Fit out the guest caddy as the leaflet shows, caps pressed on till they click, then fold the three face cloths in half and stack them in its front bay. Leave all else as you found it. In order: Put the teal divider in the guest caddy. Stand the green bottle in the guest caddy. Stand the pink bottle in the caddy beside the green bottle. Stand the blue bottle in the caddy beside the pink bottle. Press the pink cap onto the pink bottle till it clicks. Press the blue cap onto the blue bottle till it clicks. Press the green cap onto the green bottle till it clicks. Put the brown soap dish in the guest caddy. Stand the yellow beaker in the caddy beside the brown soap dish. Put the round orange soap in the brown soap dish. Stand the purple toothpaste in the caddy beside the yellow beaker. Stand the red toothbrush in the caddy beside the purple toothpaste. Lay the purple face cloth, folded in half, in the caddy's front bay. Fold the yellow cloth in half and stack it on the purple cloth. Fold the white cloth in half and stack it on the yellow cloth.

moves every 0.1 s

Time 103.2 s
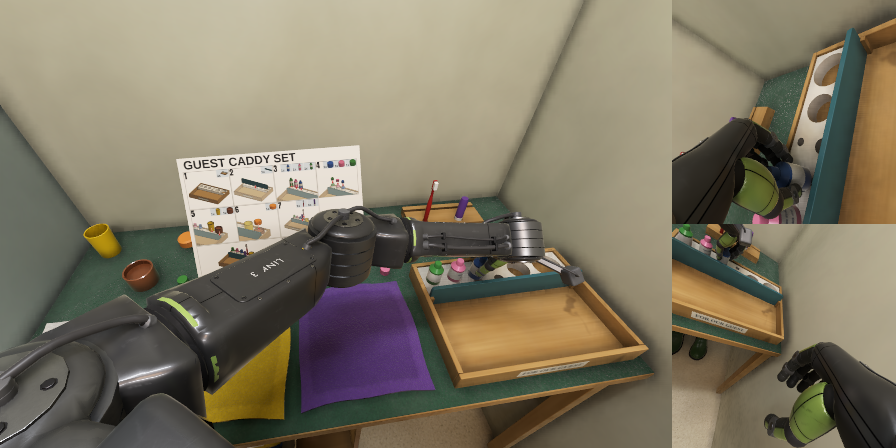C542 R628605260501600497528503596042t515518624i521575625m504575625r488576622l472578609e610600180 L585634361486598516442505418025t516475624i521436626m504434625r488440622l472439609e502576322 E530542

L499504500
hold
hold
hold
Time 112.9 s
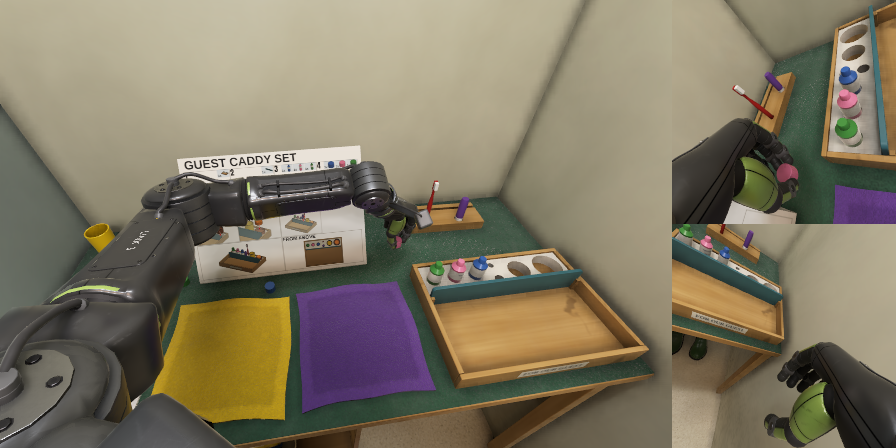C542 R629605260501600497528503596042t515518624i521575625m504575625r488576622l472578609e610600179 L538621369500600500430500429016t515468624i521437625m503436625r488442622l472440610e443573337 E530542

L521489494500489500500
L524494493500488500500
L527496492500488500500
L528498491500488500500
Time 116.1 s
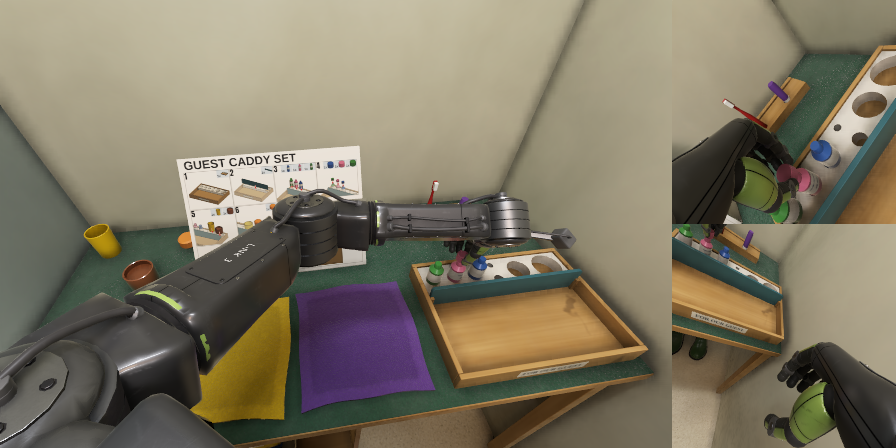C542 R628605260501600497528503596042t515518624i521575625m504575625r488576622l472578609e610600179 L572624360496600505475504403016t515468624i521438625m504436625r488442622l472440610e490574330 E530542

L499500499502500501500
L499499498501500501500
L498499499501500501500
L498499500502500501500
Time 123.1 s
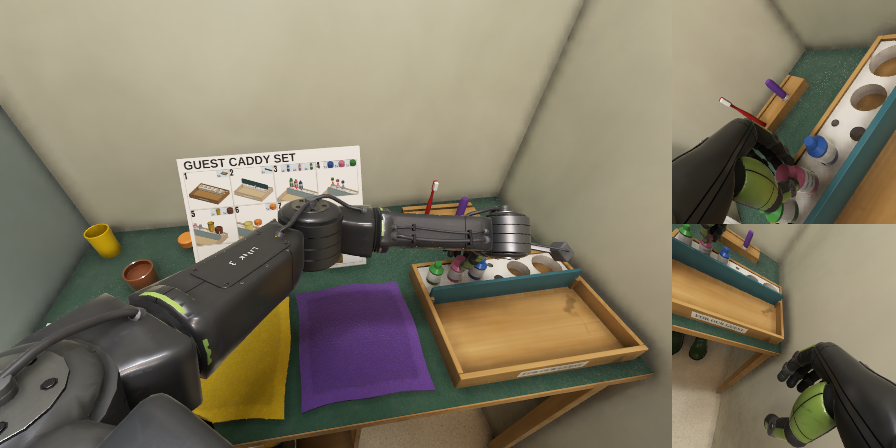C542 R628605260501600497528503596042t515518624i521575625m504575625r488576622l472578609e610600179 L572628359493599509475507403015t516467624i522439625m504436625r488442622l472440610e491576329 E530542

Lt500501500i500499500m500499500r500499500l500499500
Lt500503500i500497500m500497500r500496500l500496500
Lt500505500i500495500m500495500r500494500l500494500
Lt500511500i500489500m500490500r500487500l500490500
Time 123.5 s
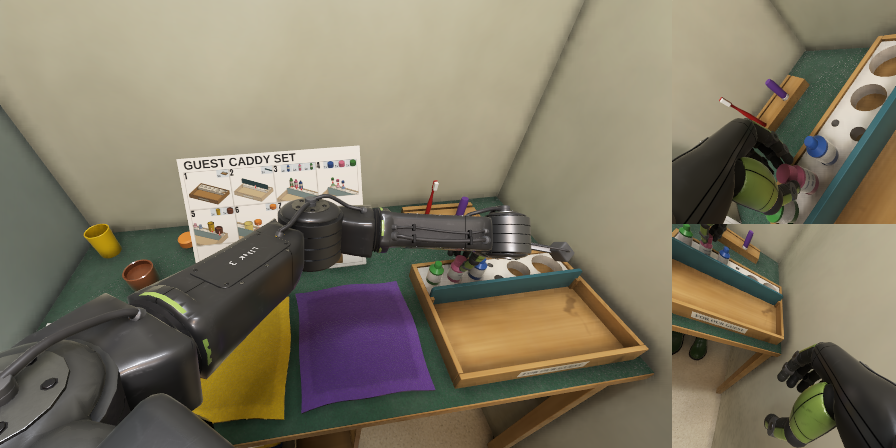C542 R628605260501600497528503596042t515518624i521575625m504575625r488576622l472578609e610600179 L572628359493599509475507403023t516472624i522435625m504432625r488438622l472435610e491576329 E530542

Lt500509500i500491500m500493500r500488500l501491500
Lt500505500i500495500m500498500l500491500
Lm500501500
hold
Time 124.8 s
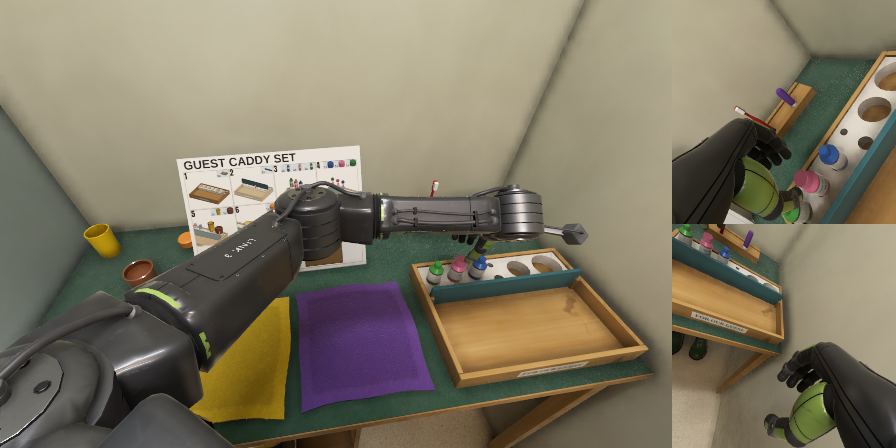C542 R628605260501600497528503596042t515518624i521575625m504575625r488576622l472578609e610600179 L572618359493599509475507403036t516479625i522428625m504427625r488427622l472425610e491571330 E530542

L499499500
hold
L497499500t499501500i499499500m500499500r500499500l500499500
L494498500500499499500
L489498501500498499500
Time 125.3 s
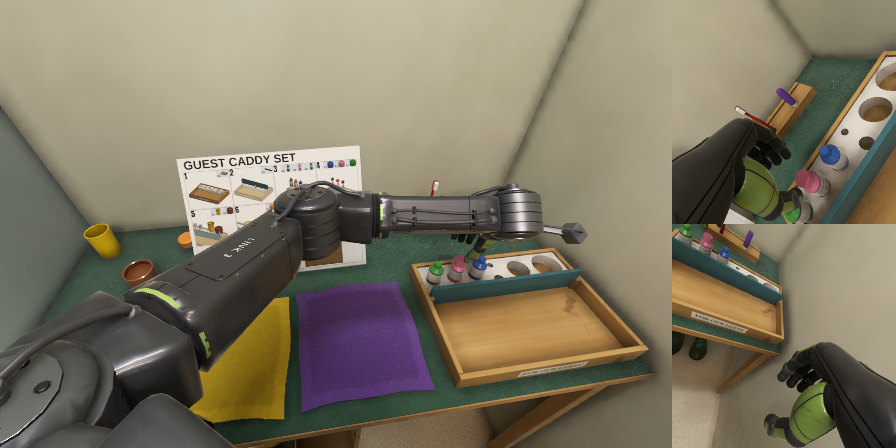C542 R628605260501600497528503596042t515518624i521575625m504575625r488576622l472578609e610600179 L572618359493599509475507403037t515479625i521428625m504427625r488426622l472425610e490571330 E530542

L480498504499497499500
L471498506498497499500e475499511
L462497507498495498500e467498513
L457497508497494497500
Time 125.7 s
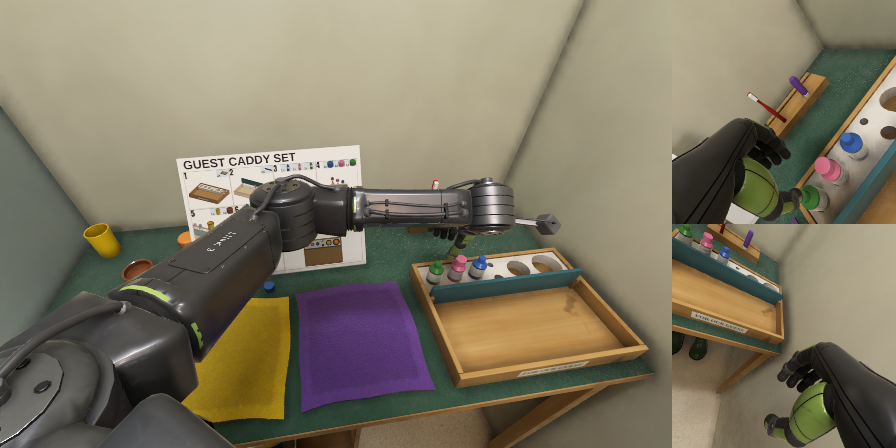C542 R628605260501600497528503596042t515518624i521575625m504575625r488576622l472578609e610600179 L563617361495600507479506402038t515480625i521427625m504427625r488426622l472424610e479571335 E530542

L455497508497494497500
L455497508497495498500
L456498506497495498500
L455499505497494498500
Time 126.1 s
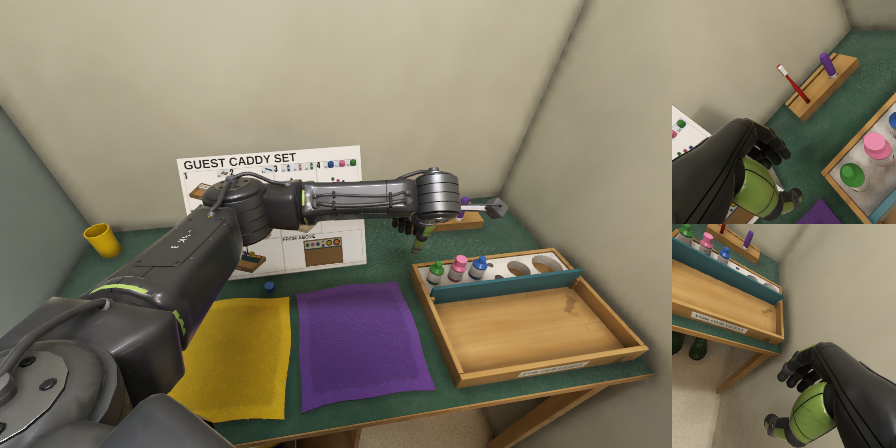C542 R628605260501600497528503596042t515518624i521575625m504575625r488576622l472578609e610600179 L542616365499600502489502401038t515480625i521427625m504427625r488426622l472424610e462573338 E530542

L455500502498492499500e462499501
L455501500499491499500
L456502498500490500500
L456504496500490500500
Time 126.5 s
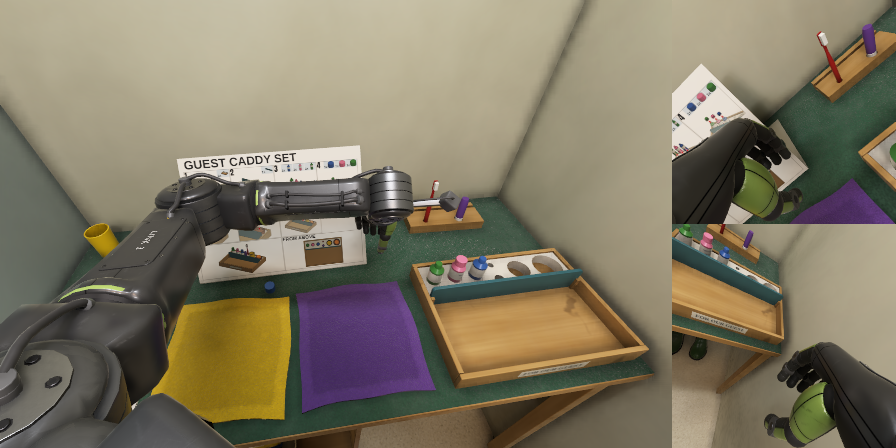C542 R629605260501600497528503596042t515518624i521575625m504575625r488576622l472578609e610600179 L523617365501600501502501400038t515480625i521427625m504427625r488426622l472424610e446573338 E530542

L455504494500490500500
L455504494500490501500
L456504494499489501500
L457504494499489500500e467496490
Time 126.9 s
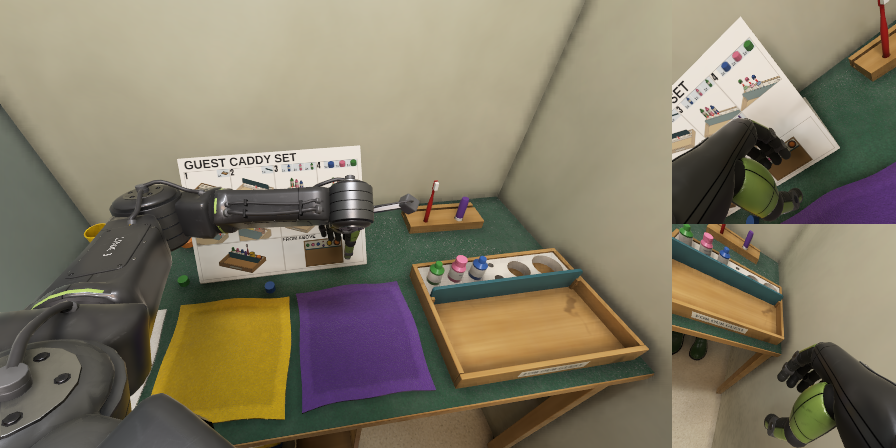C542 R629605260501600497528503596042t515518624i521575625m504575625r488576622l472578609e610600179 L505619363500600500517500402038t515480625i521427625m504427625r488426622l472424610e431574334 E530542

L456504494500490500500e466494488
L456505493500490500500e467495486
L456505493500490500500e468493485
L457505494500490501500
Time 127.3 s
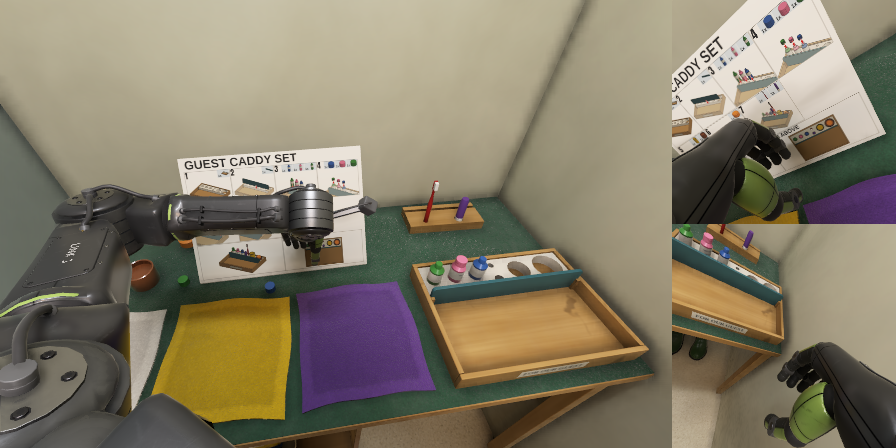C542 R629605260501600497528503596042t515518624i521575625m504575625r488576622l472578609e610600179 L488621361501600501530500405038t515480625i521427625m504427625r488426622l472424610e417571328 E530542

L458506494499490501500
L462507495499490500500
L469510496500492500500
L478512497500495500500
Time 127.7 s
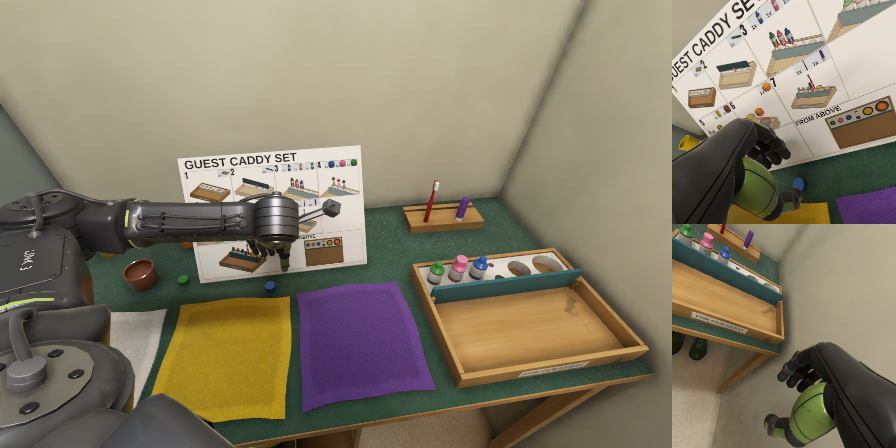C542 R629605260501600497528503596042t515518624i521575625m504575625r488576622l472578609e611600180 L470625359501600500545500411038t515480625i521427625m504427625r488426622l472424610e406568321 E530542

L484514498
L488516499
L491517499
L492517499
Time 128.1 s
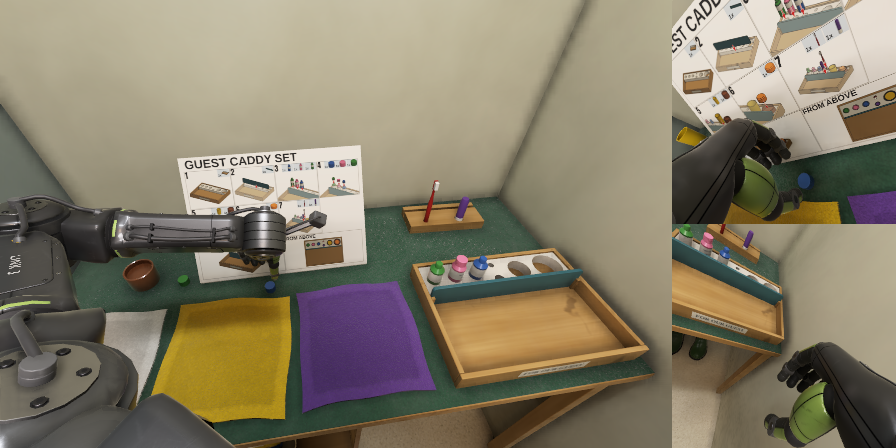C542 R629605260501600497528503596042t515518624i521575625m504575625r488576622l472578609e611600180 L465631358501600500547499412038t515480625i521427625m504427625r488426622l472424610e403568318 E530542

L494518500
L495517500
L496514499
L497510499501500500500
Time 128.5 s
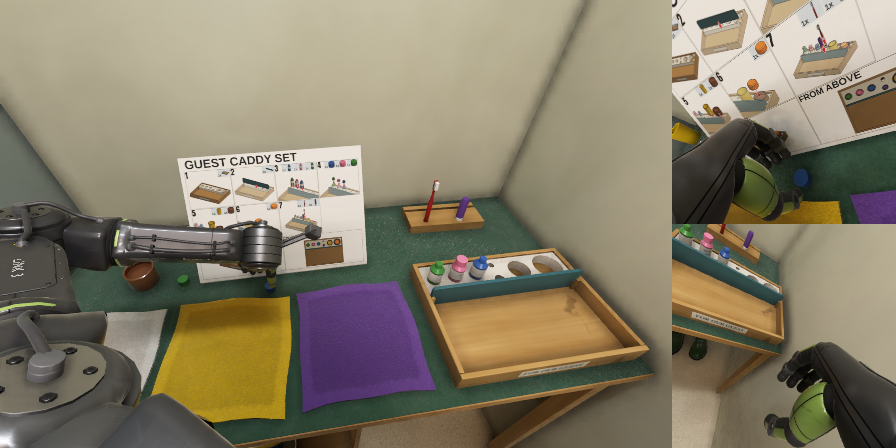C542 R629605260501600497528503596042t515518624i521575625m504575625r488576622l472578609e611600180 L463639358501600500547499412038t515480625i521427625m504427625r488426622l472424610e402570317 E530542

L498505499
hold
L500499500
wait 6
L500500499
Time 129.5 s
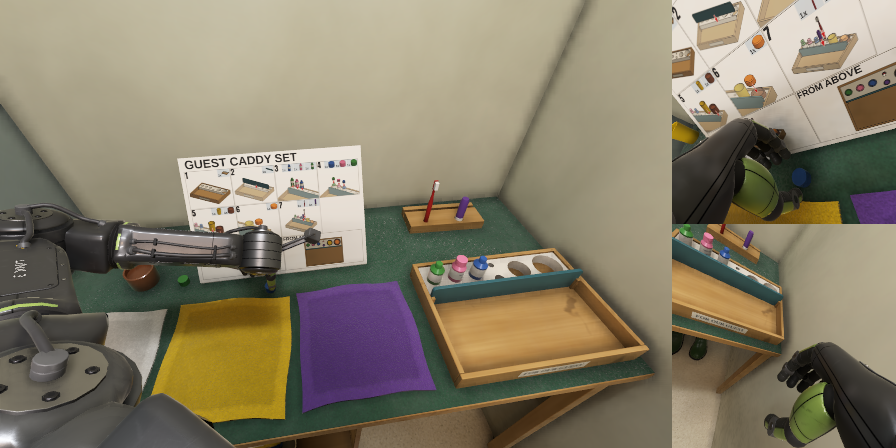C542 R629605260501600497528503596042t515518624i521575625m504575625r488576622l472578609e611600180 L462641358501600500547500412038t515480625i521427625m504427625r488426622l472424610e402570317 E530542

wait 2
L500499500
Lt500499500r500503500l501502500
L501502500t501494499i500502500m500501500
L501505500500500501500t500498500m500503500
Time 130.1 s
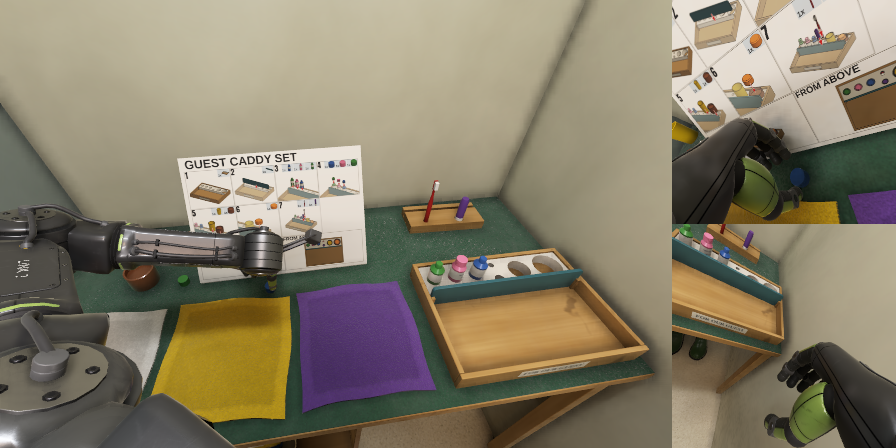C542 R629605260501600497528503596042t515518624i521575625m504575625r488576622l472578609e611600180 L463642359500600500547500412034t515477624i521428625m504427625r488428622l473426610e402571318 E530542

L501508500t500495499m500501500
L501509500t500501500i500499500
L501509499i501500500m500501500
L500509499
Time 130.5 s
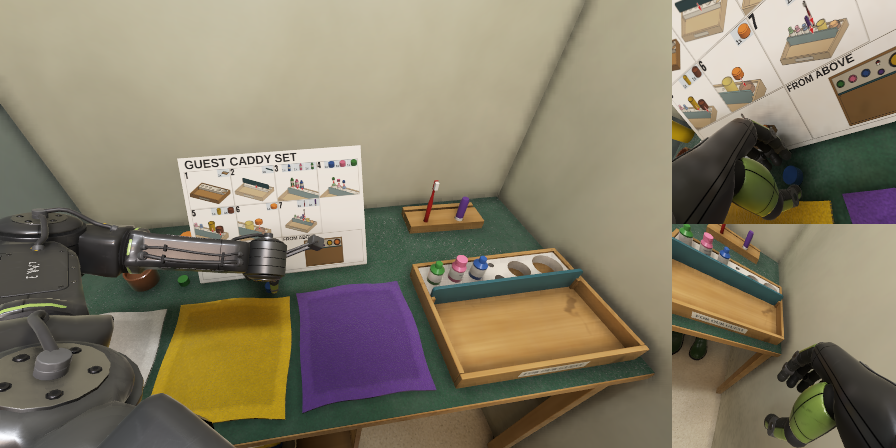C542 R629605260501600497528503596042t515518624i521575625m504575625r488576622l472578609e611600180 L463646359500600500547500412033t515476624i521428625m504428625r488429622l473426610e404573318 E530542

L499508499i500501500
L499506499
hold
L500501500
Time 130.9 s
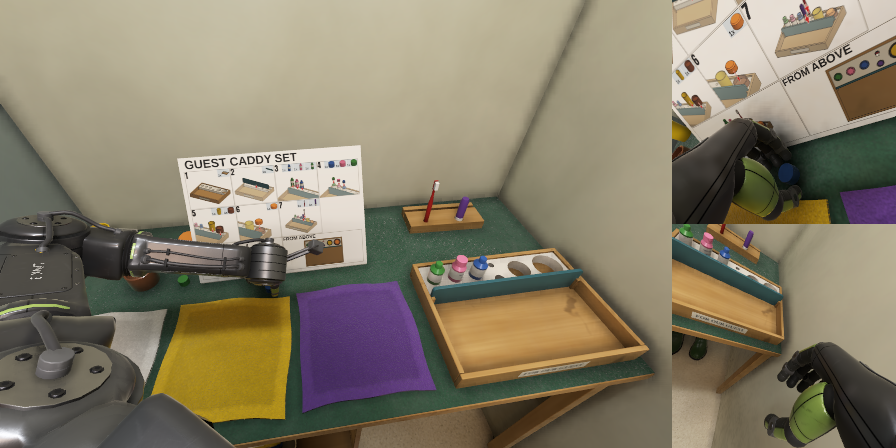C542 R629605260501600497528503596042t515518624i521575625m504575625r488576622l472578609e611600180 L463648359500600500547500412032t515477624i521429625m504429625r488429622l473426610e404574318 E530542

hold
hold
Lt500496500i500504500m500504500r500505500l500503499
hold
Li500504500m500504500r500505500l500504500
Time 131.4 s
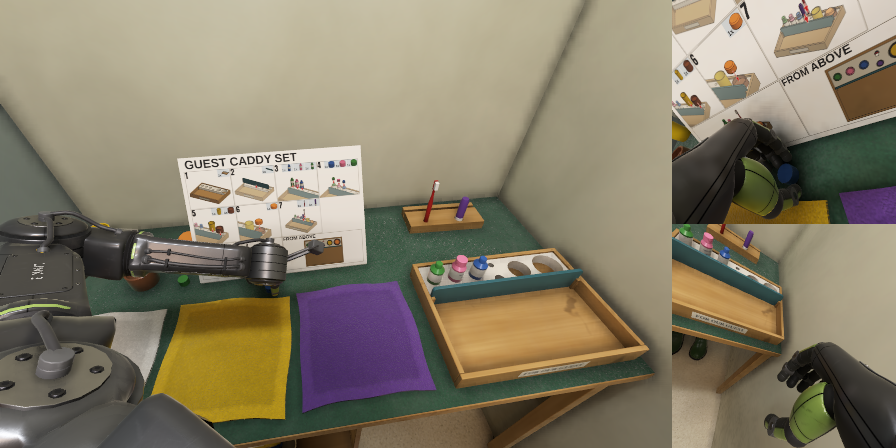C542 R629605260501600497528503596042t515518624i521575625m504575625r488576622l472578609e611600180 L463648359500600500547500412027t515474624i521432625m504432625r488432622l473429609e405574319 E530542

Lt500497500i500504500m500504500r500505500l500505500
Lt500497500i500504500m500504500r500505500l500505500
Lt500497500i500504500m500505500r500505500l500505500
Lt500497500i500504500m500505500r500506500l500505500
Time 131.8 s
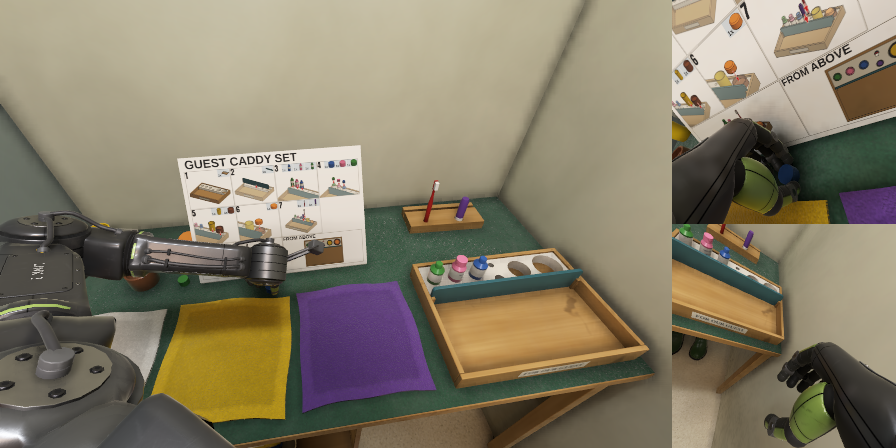C542 R629605260501600497528503596042t515518624i521575625m504575625r488576622l472578609e611600180 L463648359500600500547500412020t515471624i521436625m504436625r488438622l473434609e405574319 E530542

Lt500501500i500505500m500499500r500505500l500504500
Lt500497500i500501500m500500499r500503500l500505500
L499499499t501490498i500503499m500502499
Lt501483496i500505498m500504499
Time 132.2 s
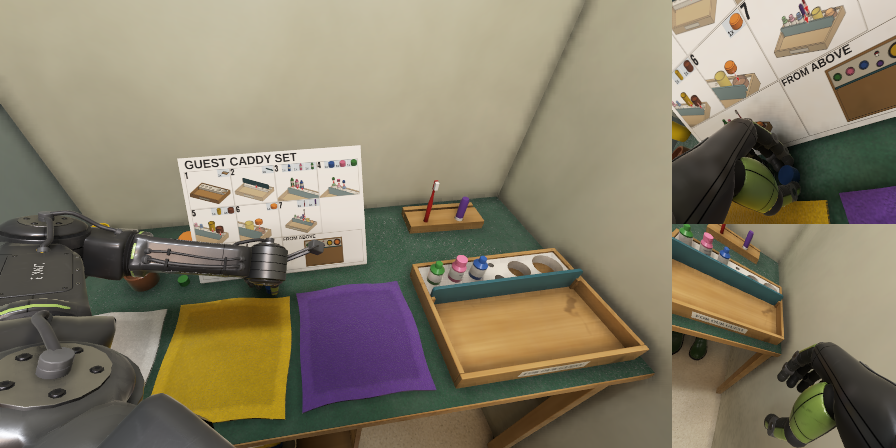C542 R629605260501600497528503596042t515518624i521575625m504575625r488576622l472578609e611600180 L463648359500600500547500412019t515471625i521438626m504437625r488443622l473440609e404574318 E530542

Lt500491497i500504498m500503499
Lt500491497i500506498m500504498
Lm500505498
Lt500490497i499507498l500501500
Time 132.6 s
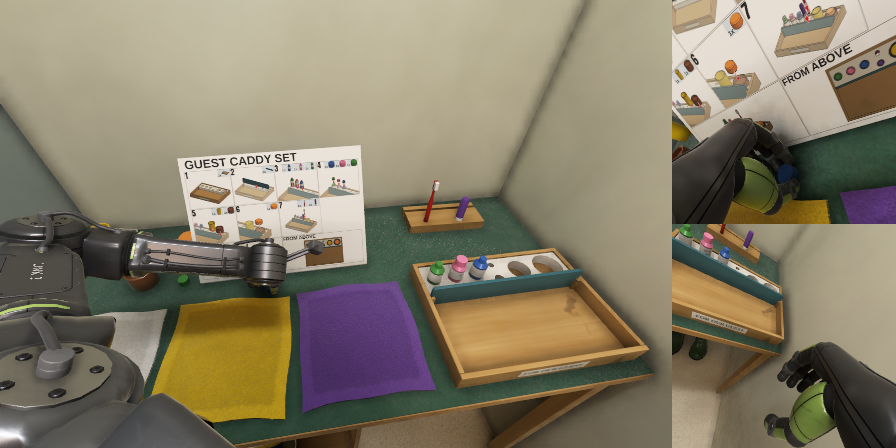C542 R629605260501600497528503596042t515518624i521575625m504575625r488576622l472578609e611600180 L463648359500600500547500412017t516469624i521438625m504437625r488443622l473441609e404574318 E530542

hold
Lm501505499
L500498499
L500494499
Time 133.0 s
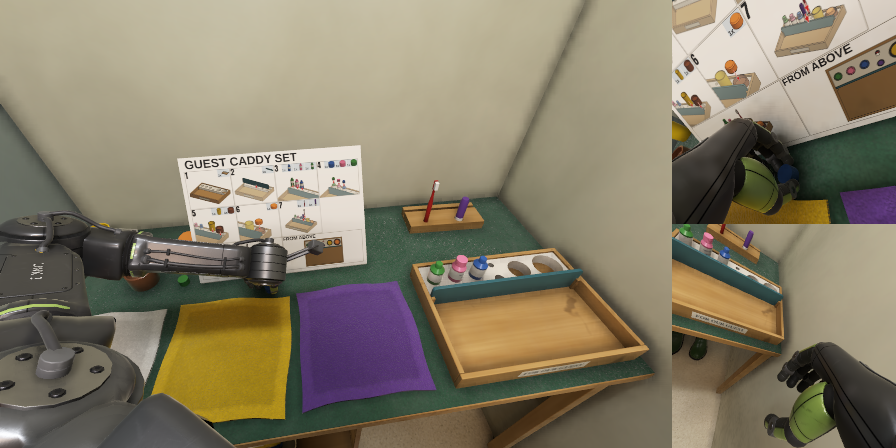C542 R629605260501600497528503596042t515518624i521575625m504575625r488576622l472578609e611600180 L463648358500600500547500412016t516469624i521438625m504437625r488443622l473441609e404574318 E530542

L500489499
L500481499
L500474499
L500470499e496486500
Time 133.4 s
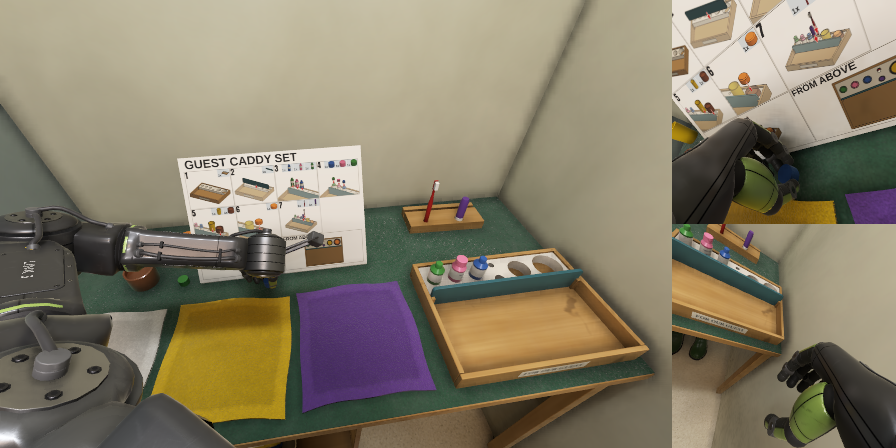C542 R629605260501600497528503596042t515518624i521575625m504575625r488576622l472578609e611600180 L463641358500600500547501412016t516469624i521438625m504437626r488443622l473442609e403572318 E530542

L502469498499500500500
L506469499
L512472500500501500500
L522476502500505500500
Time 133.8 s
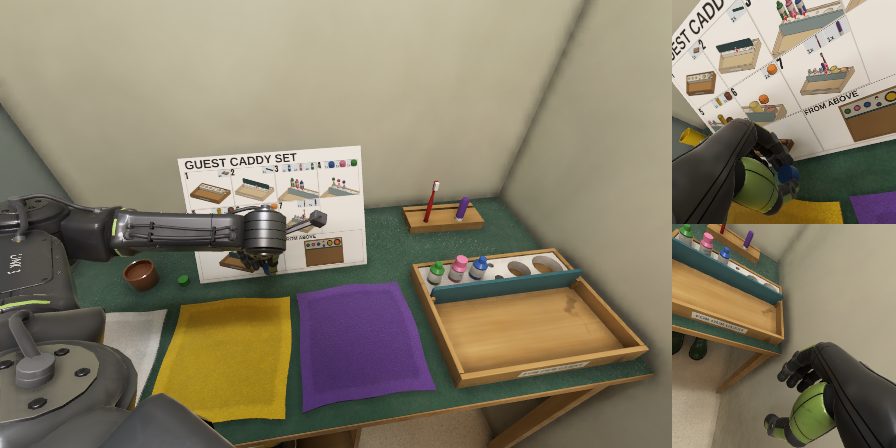C542 R629605260501600497528503596042t515518624i521575625m504575625r488576622l472578609e611600180 L466629358500600500546500411016t516469624i521438625m504437626r488443622l473442609e403568319 E530542

L532480503500508500500
L541485504500510500500
L546490505500511500500
L547493505500511500500
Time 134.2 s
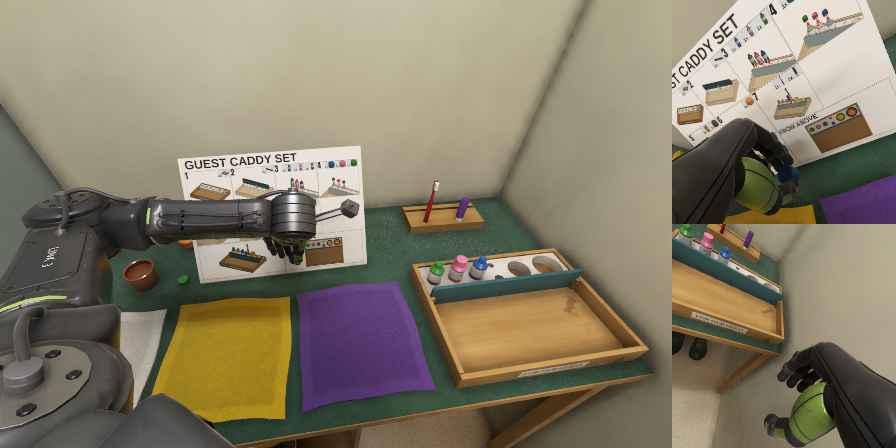C542 R629605260501600497528503596042t515518624i521575625m504575625r488576622l472578609e610600179 L482622360499600500534500406016t516469624i521438625m504437626r488443622l473442609e414571327 E530542

L547493505500511499500e536505518
L547493505500511499500e538501517
L547492505500510499500i500506499m500506498
L547492505500510499500
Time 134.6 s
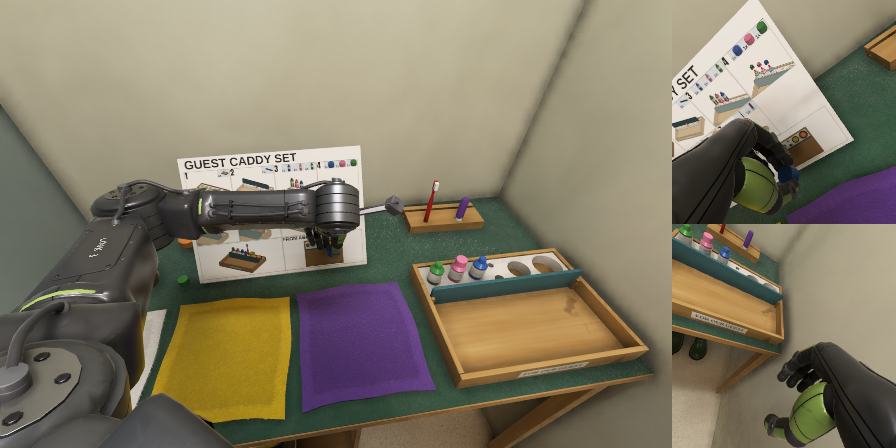C542 R629605260501600496528503596042t515518624i521575625m504575625r488576622l472578609e610600179 L503620363500600500518500402016t516469624i521438625m504437626r488443622l473442609e430573334 E530542

L547493505500511500500
L547493505500511500500m501506497
L547493505500511499500i499506498
L547493504501510499500t500489497
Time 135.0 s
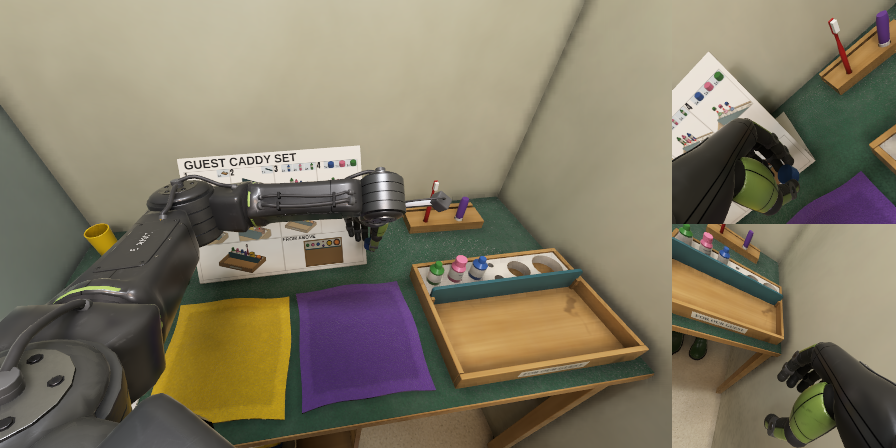C542 R629605260501600496528503596042t515518624i521575625m504575625r488576622l472578609e610600179 L523617365500600499502499400016t516469624i521438626m504438625r488443622l473442609e447574338 E530542

L546493504501510499500t500487496i499507497m500506497
L544494502500510499500t501485495i500508497m500507497e536493502
L542496500501509500500
L539497499502508500500t501485496
